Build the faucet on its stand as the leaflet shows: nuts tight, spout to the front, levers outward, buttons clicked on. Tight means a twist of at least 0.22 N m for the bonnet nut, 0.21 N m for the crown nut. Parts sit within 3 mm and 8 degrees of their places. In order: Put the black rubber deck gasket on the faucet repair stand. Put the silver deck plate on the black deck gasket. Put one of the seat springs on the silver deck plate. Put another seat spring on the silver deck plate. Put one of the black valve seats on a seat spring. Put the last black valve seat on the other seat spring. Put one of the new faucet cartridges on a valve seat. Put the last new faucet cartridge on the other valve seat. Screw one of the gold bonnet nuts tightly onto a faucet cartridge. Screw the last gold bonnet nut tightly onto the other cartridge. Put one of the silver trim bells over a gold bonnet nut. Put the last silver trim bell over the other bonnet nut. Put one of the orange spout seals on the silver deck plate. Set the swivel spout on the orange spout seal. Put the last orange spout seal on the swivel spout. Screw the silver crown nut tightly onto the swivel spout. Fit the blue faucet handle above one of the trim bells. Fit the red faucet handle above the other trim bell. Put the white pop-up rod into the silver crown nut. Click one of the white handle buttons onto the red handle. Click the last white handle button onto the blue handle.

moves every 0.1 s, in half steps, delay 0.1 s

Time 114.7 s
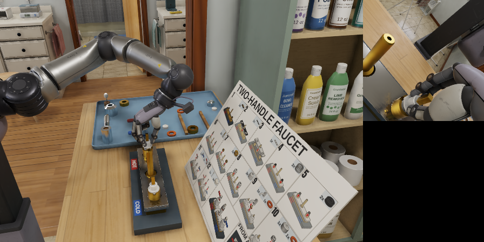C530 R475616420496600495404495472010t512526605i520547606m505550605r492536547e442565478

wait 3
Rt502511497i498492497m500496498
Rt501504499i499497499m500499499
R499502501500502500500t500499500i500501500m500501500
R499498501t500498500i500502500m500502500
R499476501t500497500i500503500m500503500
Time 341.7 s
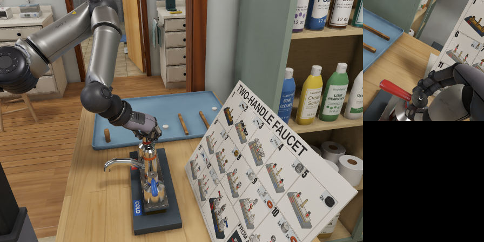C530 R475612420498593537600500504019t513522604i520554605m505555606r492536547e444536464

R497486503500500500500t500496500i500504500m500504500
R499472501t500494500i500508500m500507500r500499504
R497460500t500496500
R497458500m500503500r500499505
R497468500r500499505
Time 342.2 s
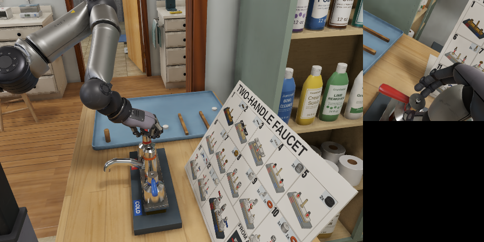C530 R475608420498593537600500504032t513517604i520562605m505562605r492535550e442535465

R499480501
hold
Rr500500501
hold
R497498500
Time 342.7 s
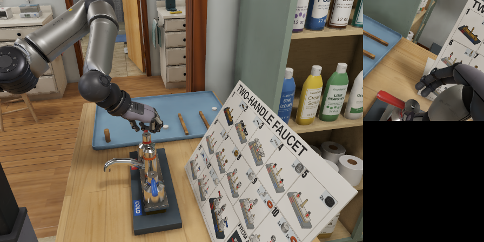C530 R475605420498593537600500504033t513517604i520563605m505562605r492534555e442534466

R497496503500498500500t500502500i500497500m500497500
R495488518497488500500t500504500m500497499
R491480541494474500500t500502500m500498500
R485488579490450498500t500505499i499497499m500497499
R479500611486428497500t500500501i500499500m500500501
R474514635483412494500
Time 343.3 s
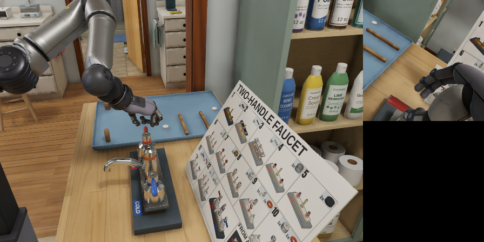C530 R473604432490595531596500529026t513520604i520559605m505559605r492534555e436532471

R470520649483404491500i500501500m500501500
R462522654485402489500t500499500i500501500e418492558
R451524658486402488500e409496558
R437524657488404487500e401500555
R425524655489406485500e394500550
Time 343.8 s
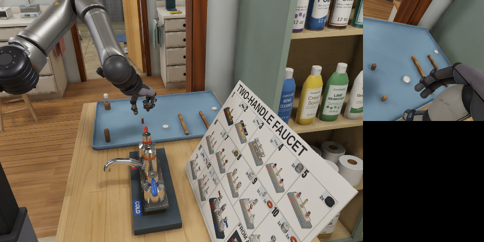C530 R466608457484598513564500577028t513519605i520560605m505559605r492534555e420530482

R412522650492410485500e386500544
R404520644495416486500e382502537
R396518638496420487500e378504530
R392518634498424486500e377508520
R388518632501426486500e379510513
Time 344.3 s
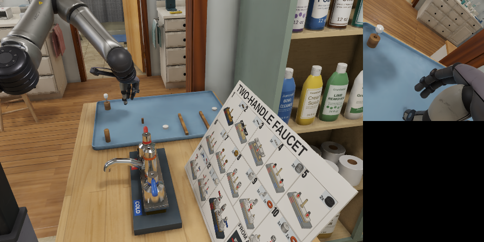C530 R448612485489599501513500599028t513519605i520560605m505559605r492534555e397530489

R388518629501428486500e384514506
R389518625502430487500e395518501
R395516617503432489500e407520498
R412518596505444490500
R431516573505458493500
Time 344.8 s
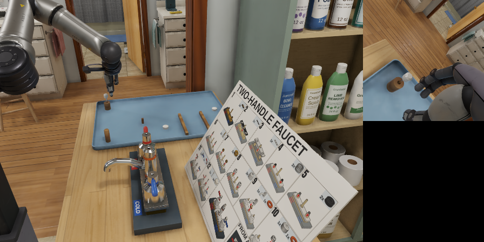C530 R429616508498600499468501595028t513519605i520560605m505559605r492534555e377534489

R458512543
R478506520501488499500
hold
R496500501
hold
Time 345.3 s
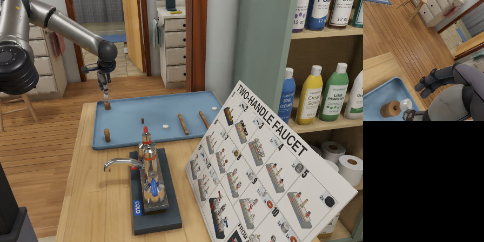C530 R424618514500600500458500591028t513519605i520560605m505559605r492534555e374535489

hold
R499510499
R499522496
R499532496
R499532499
R499524499
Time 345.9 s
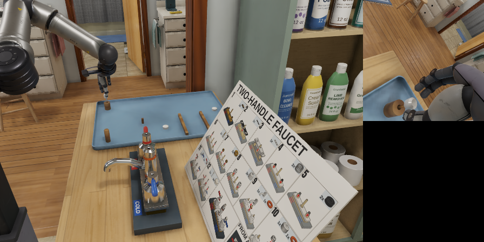C530 R424622514500600500458500591028t513519605i520560605m505559605r492534555e375537490

hold
hold
hold
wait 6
Rt500506500i500496500m500495500
hold
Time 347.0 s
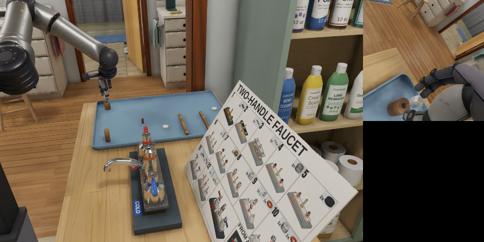C530 R424624514500600500458500591026t513520605i520559605m505559605r492534555e376538491

Ri500495500
Rt500505500i500495500m500495500
Rt500505500i500495500m500495500
Rt500505500i500495500
Rt500505500i500495500m500495500
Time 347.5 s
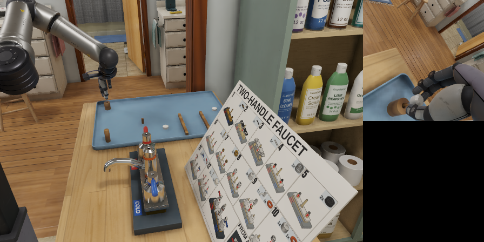C530 R424623514500600500458500591012t513527605i520552605m505551605r492534555e376538491

Rt500500499i500495500m500501500
Rt500505498i500499499m500498499
Rt501510497i499498499m500497498r500500499
Rt501511497m500496498r500500497
Rt501508498
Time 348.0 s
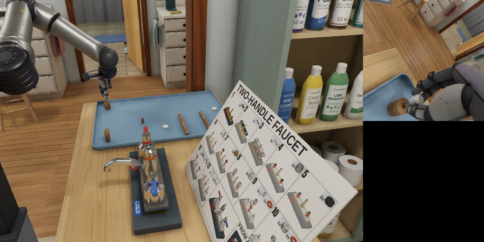C530 R424624514500600500458500591009t513529604i520551606m505551605r492534554e376538491

R497490497i499496499
R497474497r500500498
R502448496500502500500t500507498r500500498e487476485
R509416489500506500500r500500498e480460475
R530410473500522500500t500508498r500500498
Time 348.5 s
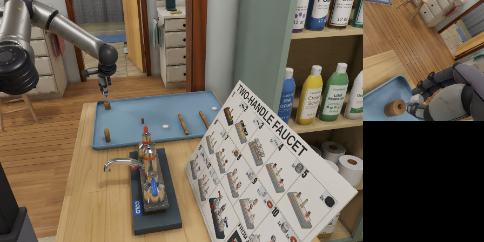C530 R424618513500600500459500591009t513529604i520550606m505551605r492534550e374535489

R559424449500544500500r500501498
R587448429500564500500
R604464416500576500500e545476496
R610472410500580500500r500501499e552484501
R612474409500582500500i499496498m500495498e554488503
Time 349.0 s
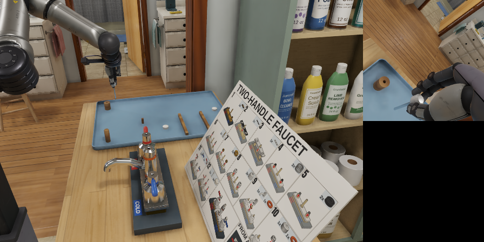C530 R439607501500600500495500600009t513529605i520550606m505551605r492535548e379528486

R611476408500584500500t501510497i499495498r500501499e557490503
R609474409500584500500e558494501
R606476406499584499500
R601474406499582499500
R594474404499582499500
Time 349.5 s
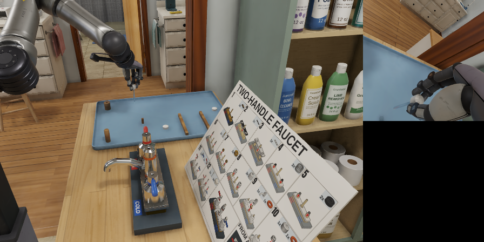C530 R461602484499600500548500588009t513529605i520550605m506551605r492536548e390527487

R584474402499582499500
R577474400500584497500e537506502
R567474398500584497500e532510503
R559474395500584500500e531512504
R549474393500582500500e531512504
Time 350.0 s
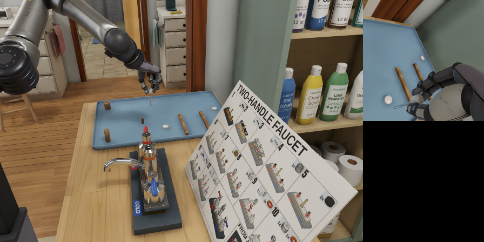C530 R476598466500600501587500550009t513529605i520550605m506551605r492536548e398527487

R540474393500582500500
R532474390499584499500
R522474388499584499500
R514474385499584499500
R504474383499582499500e534524507
